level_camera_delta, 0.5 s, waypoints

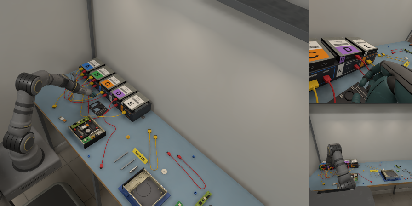R -285 1100 1097, 22 88 43, 93 -5 -36, 8, tips 14 24 91, 15 54 92, 5 36 62. Base. Camera 1203, 7 72 70, 99 -10 0

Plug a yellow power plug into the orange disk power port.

R418535557500475501499t500499500i500500500m500500500
